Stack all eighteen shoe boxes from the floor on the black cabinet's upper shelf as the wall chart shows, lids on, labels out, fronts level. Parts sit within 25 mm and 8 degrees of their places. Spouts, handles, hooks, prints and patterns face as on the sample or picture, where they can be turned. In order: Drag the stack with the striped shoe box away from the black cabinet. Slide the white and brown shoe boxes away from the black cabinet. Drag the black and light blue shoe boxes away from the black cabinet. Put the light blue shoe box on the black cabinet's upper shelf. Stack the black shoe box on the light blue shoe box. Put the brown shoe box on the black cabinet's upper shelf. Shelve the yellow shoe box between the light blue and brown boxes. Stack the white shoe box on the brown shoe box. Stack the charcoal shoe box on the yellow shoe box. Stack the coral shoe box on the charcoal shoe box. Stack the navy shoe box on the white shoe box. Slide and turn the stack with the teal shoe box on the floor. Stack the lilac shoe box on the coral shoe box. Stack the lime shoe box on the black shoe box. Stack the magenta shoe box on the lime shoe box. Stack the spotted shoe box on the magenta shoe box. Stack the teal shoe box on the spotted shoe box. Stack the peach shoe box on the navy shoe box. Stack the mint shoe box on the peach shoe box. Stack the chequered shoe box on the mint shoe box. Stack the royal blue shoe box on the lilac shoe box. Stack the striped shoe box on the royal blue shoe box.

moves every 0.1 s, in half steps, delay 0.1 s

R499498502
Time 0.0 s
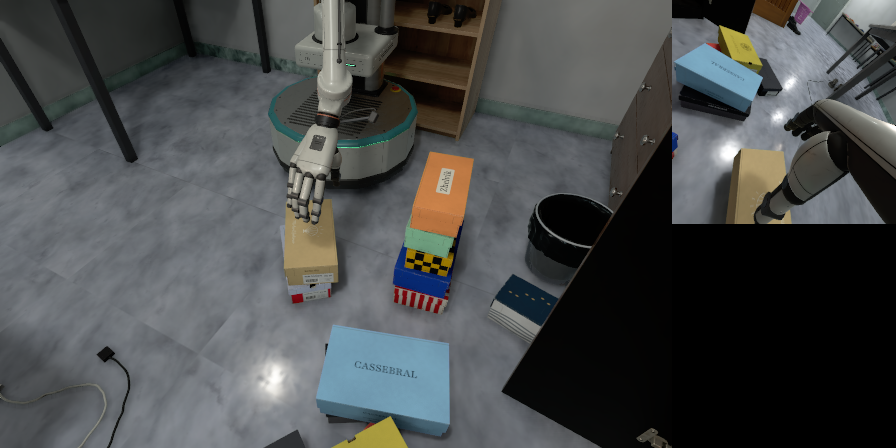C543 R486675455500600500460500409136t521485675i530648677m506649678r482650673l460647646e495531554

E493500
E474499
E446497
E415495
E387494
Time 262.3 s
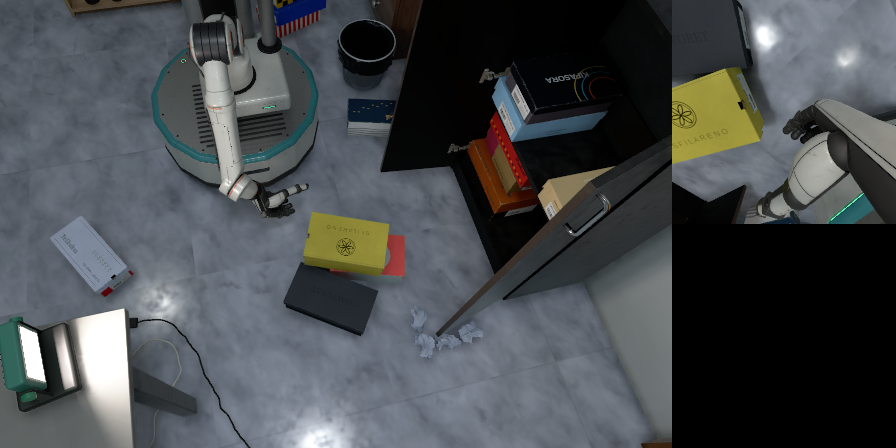C565 R486878454584535541466594490123t522494677i530639678m506639678r482640672l461638650e436731484

R493536483508528478500
R490540478506530478500
R486544470502532479500
R481548463501534482500
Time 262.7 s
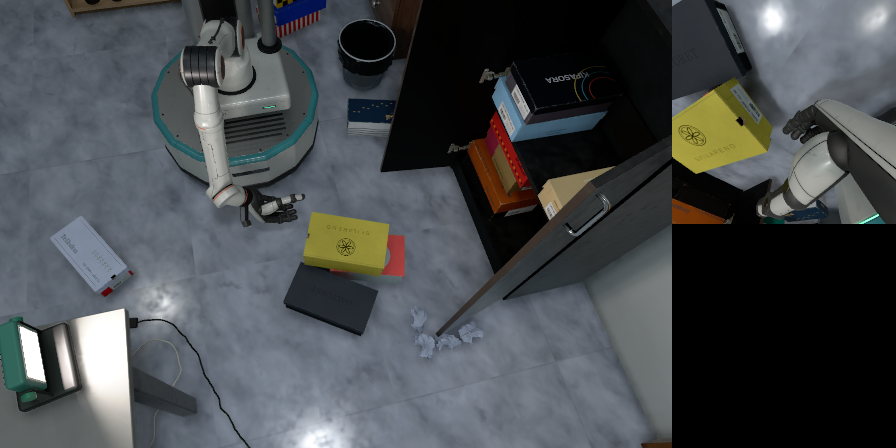C565 R485885448596517524482598501123t522494677i530639678m506639678r482640672l461638650e430742475

R474552458499534484500
R471554453497534486500
R473556454496532489500
R480552457494528491500
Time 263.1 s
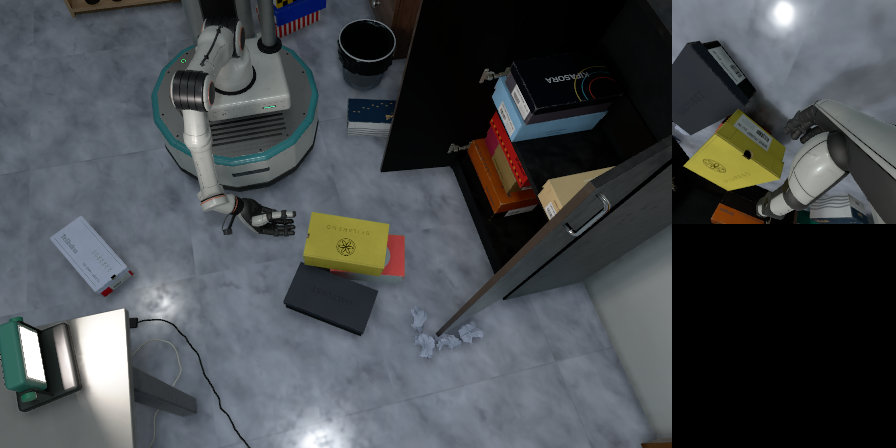C565 R480895437600504500496600503123t522494677i530639678m506639678r482640672l461638650e421757468

R491542465497524494500
R505532475498516498500
R518520486498510500500
R523510494
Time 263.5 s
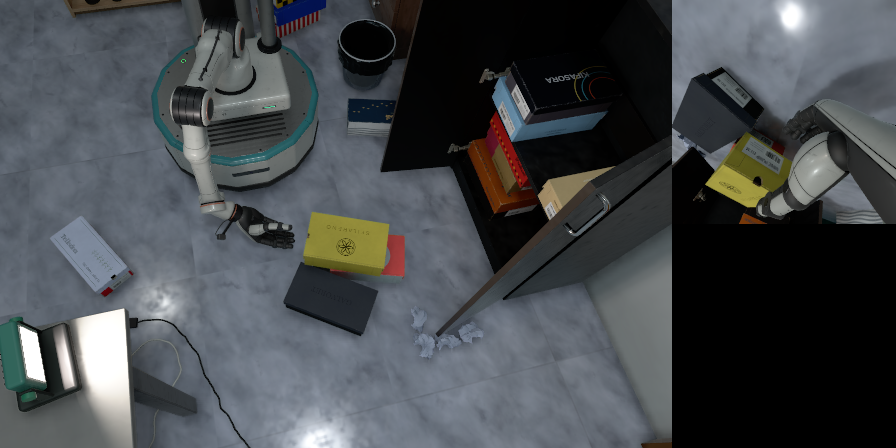C565 R479904429599499485501600500123t522494677i530639678m506639678r482640672l461638650e418769464

hold
hold
R500498500
hold
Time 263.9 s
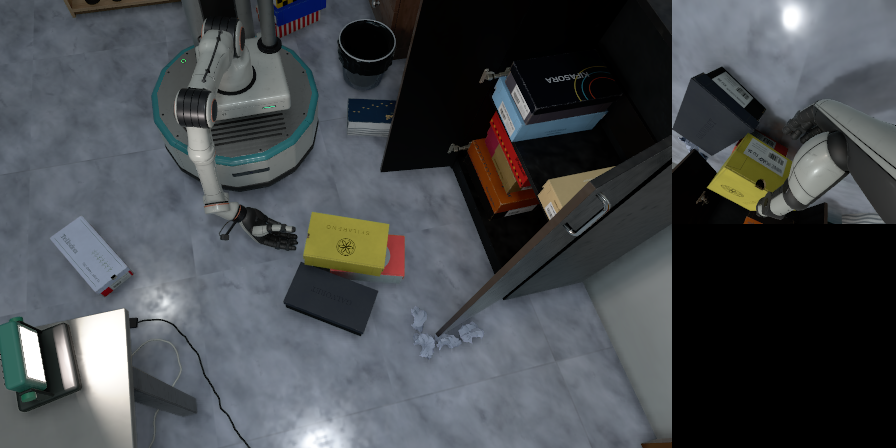C565 R482905429599500484500600500123t522494677i530639678m506639678r482640672l461638650e421770464

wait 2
R506500499
R513500495500498500500
R521500494
R525500493500498500500
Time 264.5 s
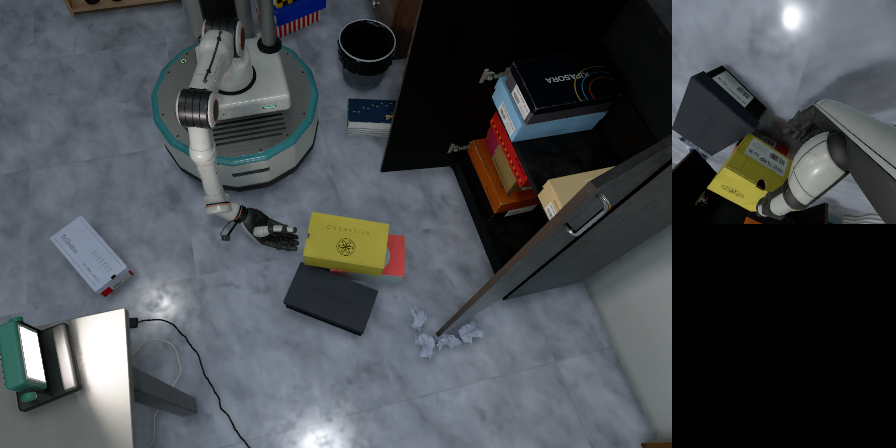C565 R483905428599500485500600500123t522494677i530639678m506639678r482640672l461638650e422770464

R531502492
R537500491
R539498492
R538498495
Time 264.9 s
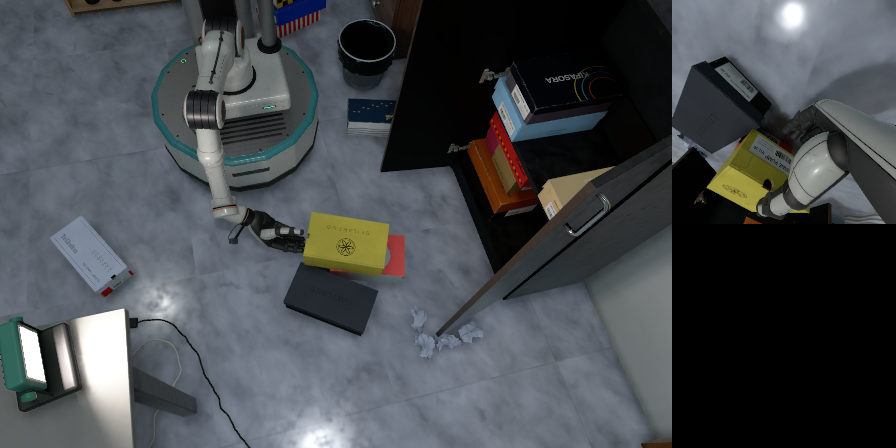C565 R490905426599500486500600500123t522494677i530639678m506639678r482640672l461638650e428771463

R538498495
R538498495
R538498495
R532498496
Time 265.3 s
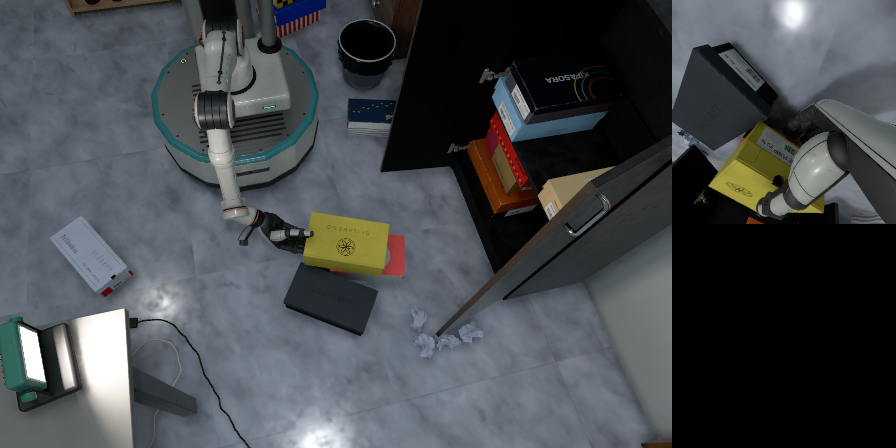C565 R499905425599500485500600500123t522494677i530639678m506639678r482640672l461638650e434772463

R528498497
R524498497
R520498498
R516498497
